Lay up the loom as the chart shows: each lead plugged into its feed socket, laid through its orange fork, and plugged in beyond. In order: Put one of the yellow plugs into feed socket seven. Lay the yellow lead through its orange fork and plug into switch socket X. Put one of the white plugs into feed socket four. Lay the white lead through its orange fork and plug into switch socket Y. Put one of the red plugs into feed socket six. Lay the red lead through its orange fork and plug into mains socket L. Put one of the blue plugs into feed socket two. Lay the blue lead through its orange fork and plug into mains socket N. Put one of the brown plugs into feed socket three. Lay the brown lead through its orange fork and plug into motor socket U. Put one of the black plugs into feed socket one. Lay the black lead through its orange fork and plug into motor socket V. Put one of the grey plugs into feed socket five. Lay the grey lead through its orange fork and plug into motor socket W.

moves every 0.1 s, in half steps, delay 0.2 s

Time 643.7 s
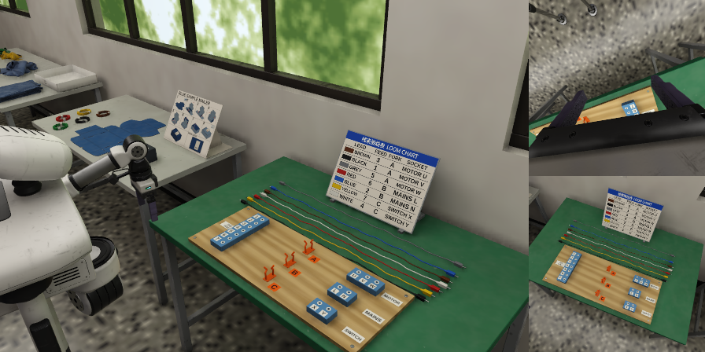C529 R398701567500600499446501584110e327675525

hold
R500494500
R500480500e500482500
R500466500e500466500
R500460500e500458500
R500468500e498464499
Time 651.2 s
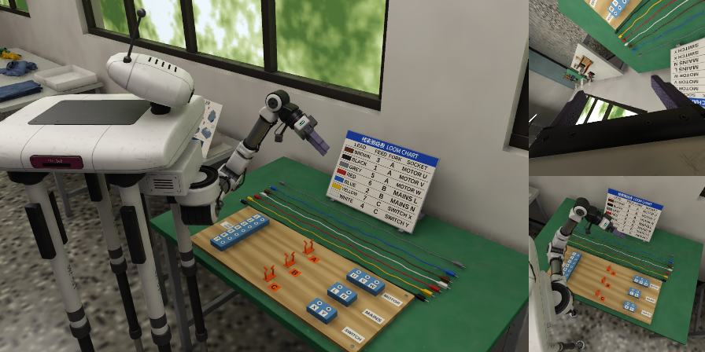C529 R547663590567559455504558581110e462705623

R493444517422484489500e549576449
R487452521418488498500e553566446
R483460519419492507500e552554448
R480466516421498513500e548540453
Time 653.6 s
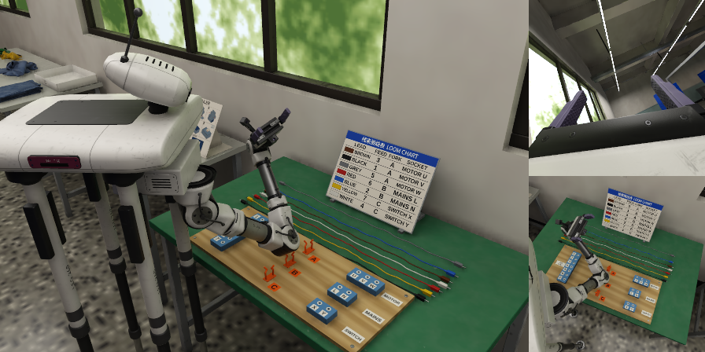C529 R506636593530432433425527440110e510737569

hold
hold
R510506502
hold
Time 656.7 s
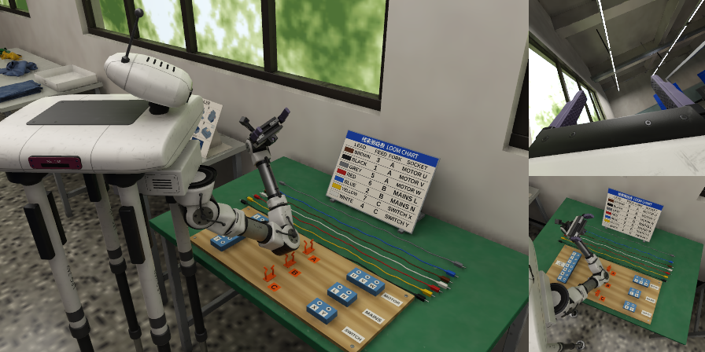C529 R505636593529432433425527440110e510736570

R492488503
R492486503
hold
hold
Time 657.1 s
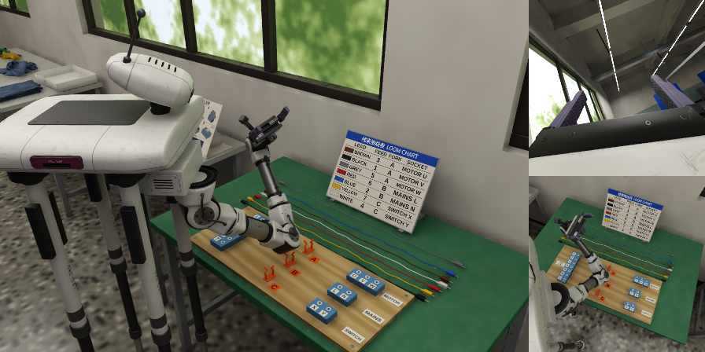C529 R505634594530432433425527440110e510736571

hold
R504492502500500500460
R505480504500500500460
R508462508500500500460
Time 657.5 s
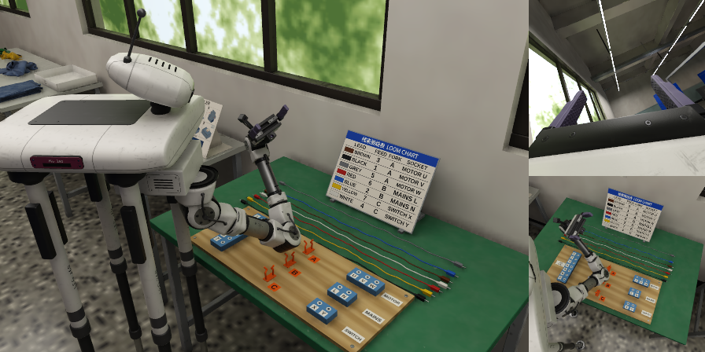C529 R505633594530432433425527440110e511734572

R511450511
R512442514500500500460
R508442512501502498460e522450524
R499452508502508496460e521454517
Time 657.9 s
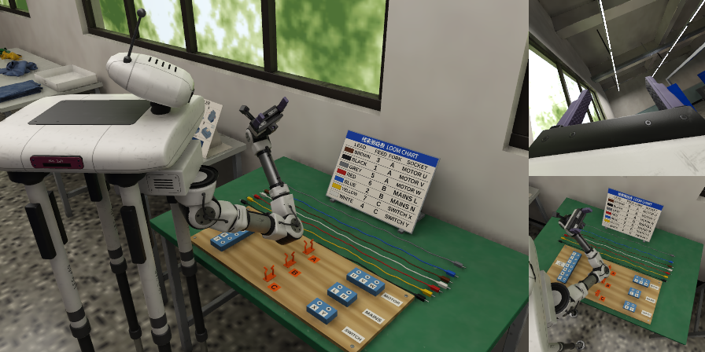C529 R506625596530433432425527440086e513729576

R490466504502514494460
R476482501503520493471
R464494498505526489500
R455504494506532485500
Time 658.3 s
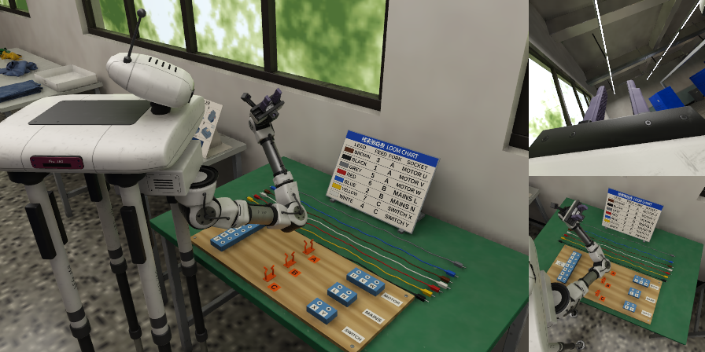C529 R506616597523433429421530446028e517720580

R451512493506536485500
R448516494508536486500e515488485
R447518497509536484500e518484484
R446522504509536484500e514486486
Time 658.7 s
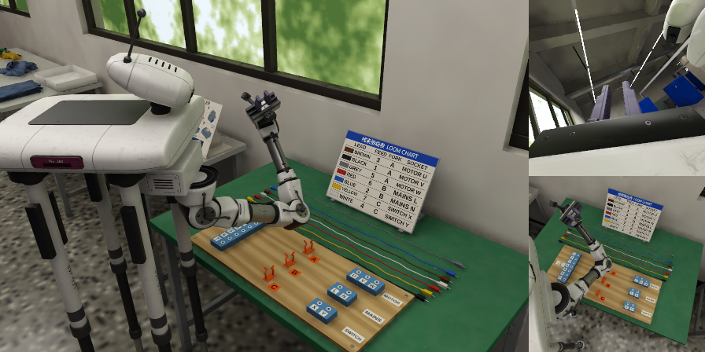C529 R495617596496436424414541470021e520716578

R448526506509536484500e512490488
R447528513511534483500e511488489
R447530517511534483500e510486491
R448532520511534483500e511488489
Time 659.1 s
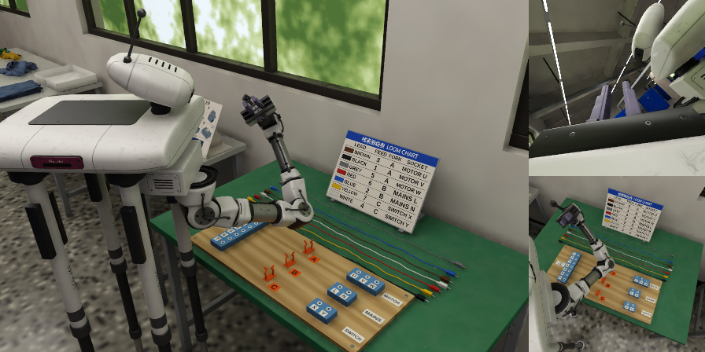C529 R485621597473441424414551492021e522714576

R452534521511534483500e512490488
R454538526511534483500e511488489
R455540531512534481500
R458542534514534482500
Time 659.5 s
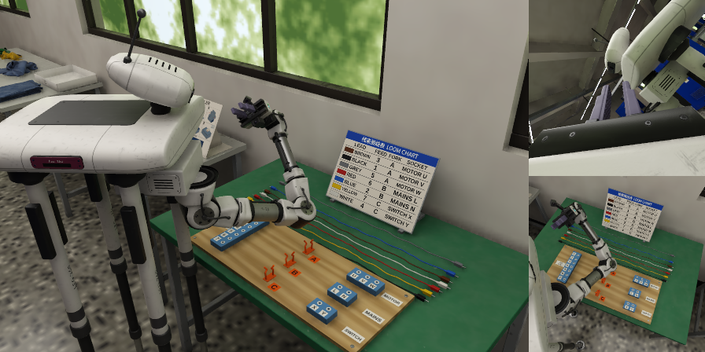C529 R474628601448452429422560516021e524712574

R462544538514532482500
R463546541515532480500
R465548542513532479500
R468550545513532479500
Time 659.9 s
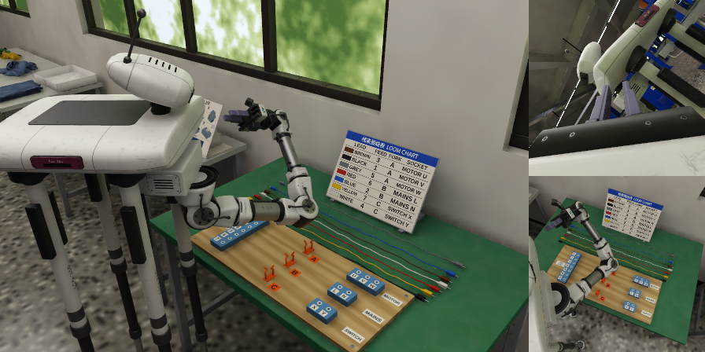C529 R466637609428466440437567539021e526710573

R474550548515530480500
R479550550516530478500
R483552551516530478500
R488554554516530478500
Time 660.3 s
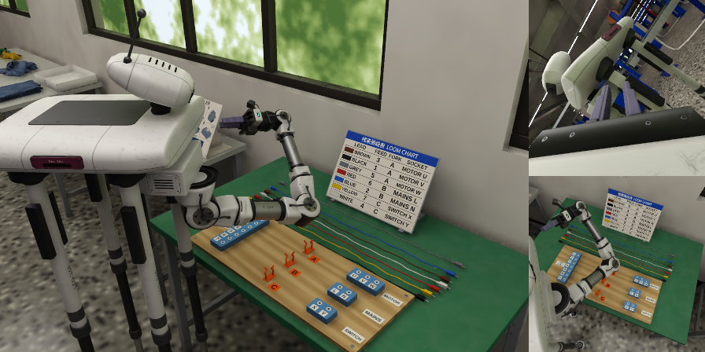C529 R460647618412483455457570558021e527708571

R492556555516528476500
R496556557514528476500e512478488
R498554558514528476500
R504554558517528475500
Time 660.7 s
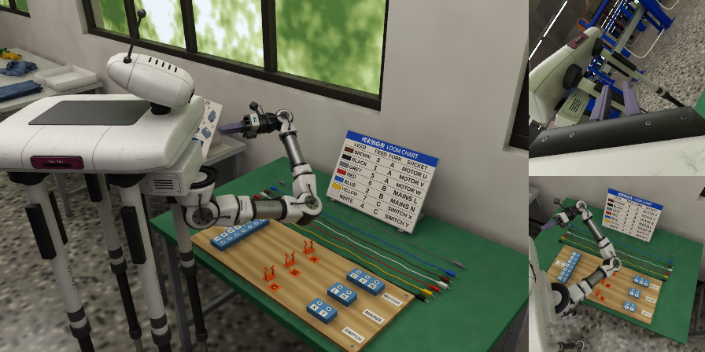C529 R457659630404503474482567572021e528705570

R508554558517528475500
R516554556515526474500
R520552556515524474500
R526550556514524471500
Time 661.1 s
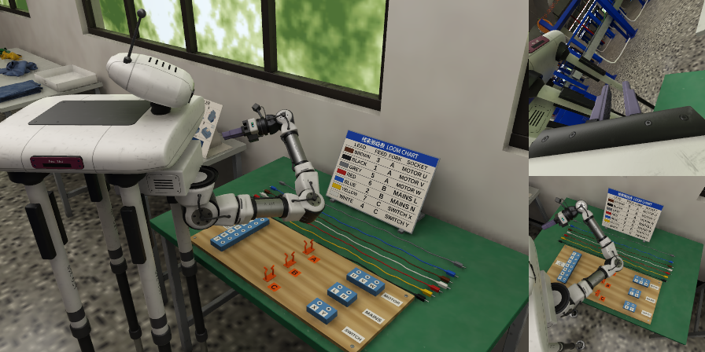C529 R458670642403521494508559580021e530701567

R531550556514524471500
R533548555514524471500
R536548554514524471500
R542544550515524469500
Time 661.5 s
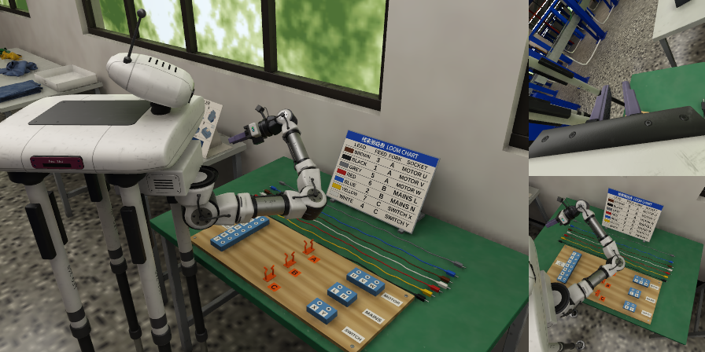C529 R464681654409540513533547582021e532697566

R545542547515522469500
R551538545513520469500
R553536544511520468500
R555534540511520468500
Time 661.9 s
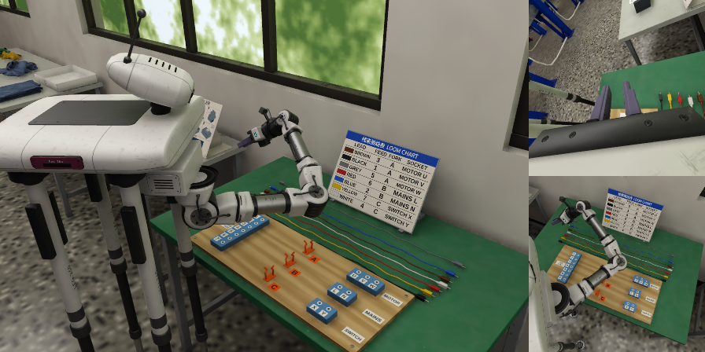C529 R472690664423556532554529579021e533693563

R554532538512518470500
R547526533511516474500
R539520527508514480500
R525514519506510485500
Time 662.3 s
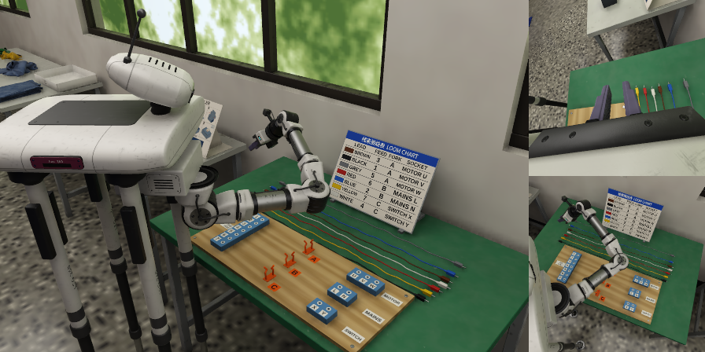C529 R484697672442567546568509573021e535688562

R515508511504506491500
R507504505
hold
hold
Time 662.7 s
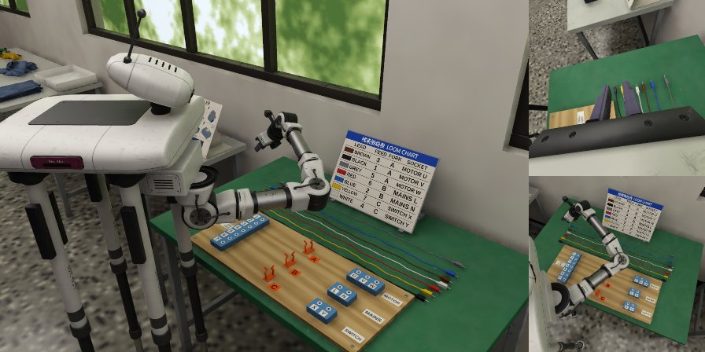C529 R489700676451570552573500568021e535685561

hold
Re502484494
Re505450487
Re504424484
Re501416483
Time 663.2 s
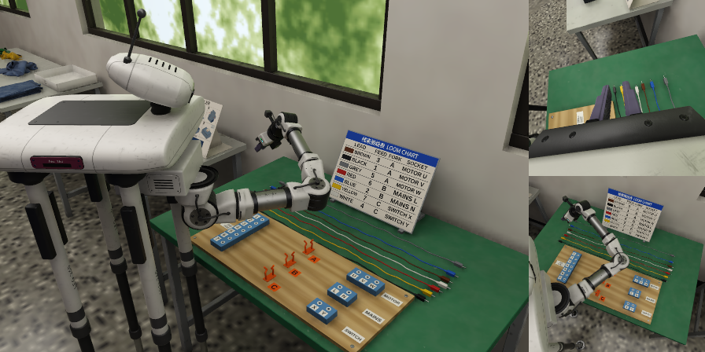C529 R489700676451570552573500568021e535684560

Re496416483
Re491420490
Re487422495
Re484428498
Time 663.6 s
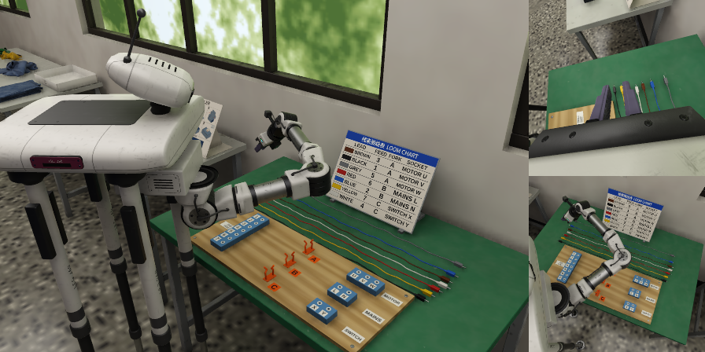C529 R488700676451570552573500568021e535668557

Re479428498
R502500501e480438500
hold
R500500500498500499500
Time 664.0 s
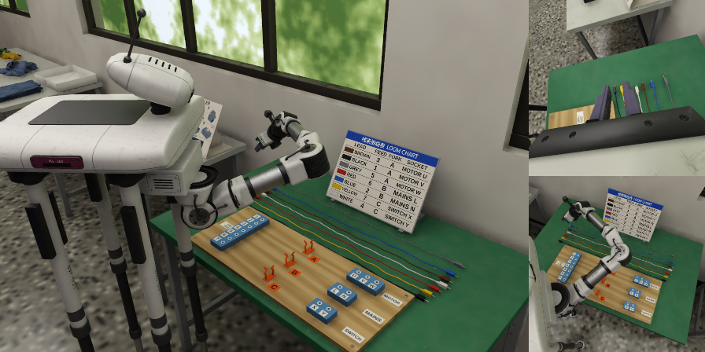C529 R488700676451570552573500569021e532652556

hold
hold
R500512500
R500526500
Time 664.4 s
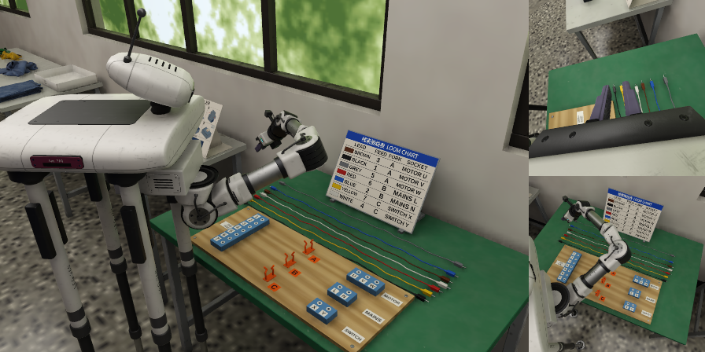C529 R489700676451571551573500568021e531648556

R500548500
R500568500
R500590500
R502600501503502499500
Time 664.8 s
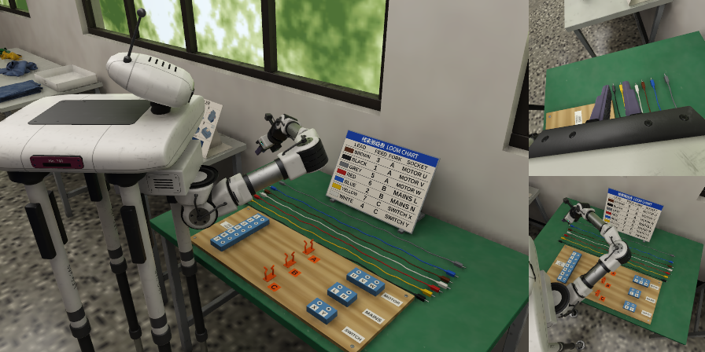C529 R489705676451571551573500568021e531650557

R502596501
R503582499
R503558499
R500536500
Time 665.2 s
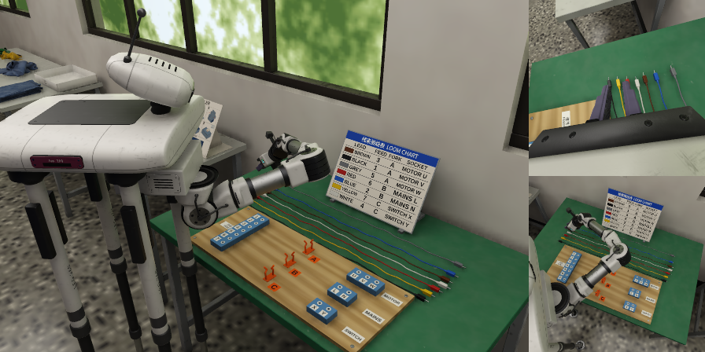C529 R489724676452570552573500568021e534660559

R500516500e498498504
Re498496506
hold
hold
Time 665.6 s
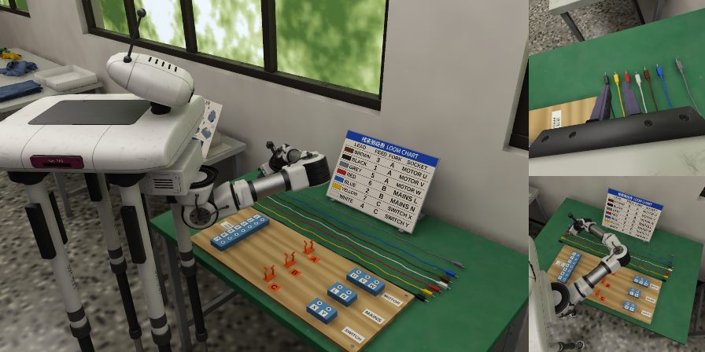C529 R489733676452570552573499568021e534664560

hold
hold
R486490507
R474488515
R472512516500498500500
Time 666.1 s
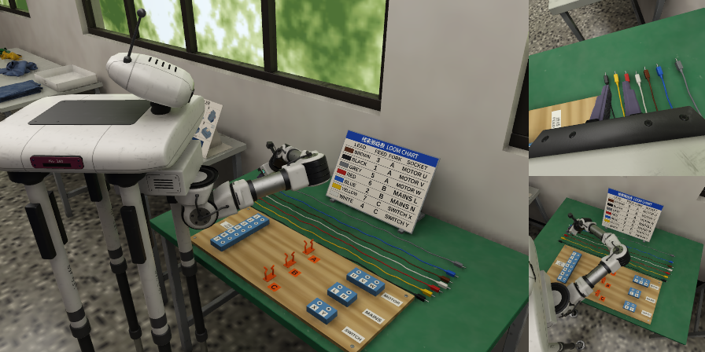C529 R489733676452570552573500568021e534664560

R480546511
R486566507
R491570505498500499500
R490568504
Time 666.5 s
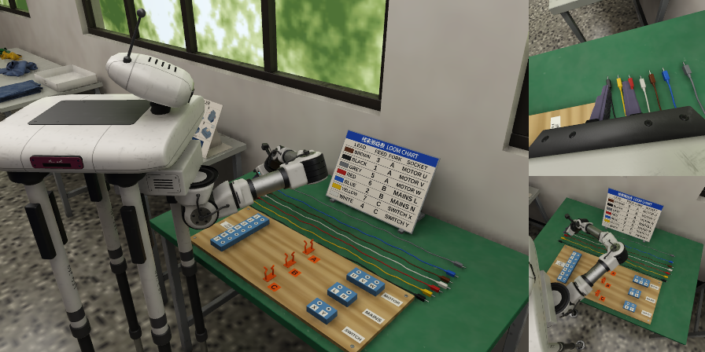C529 R483738679452571552573500569021e533665565

R491562505
R494546504
R497530503
R497514501
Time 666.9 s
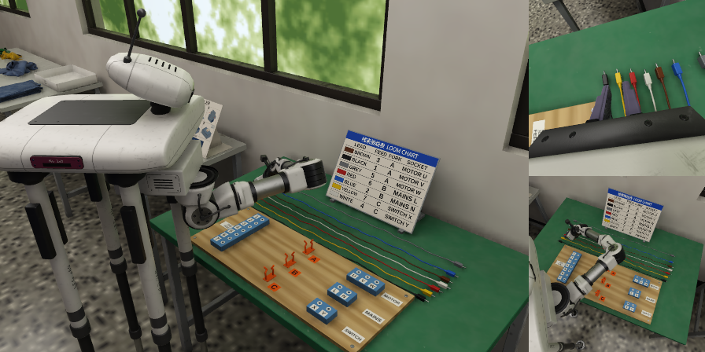C529 R481751680451571551573500569021e532673569

hold
hold
R500500500500498500500
hold
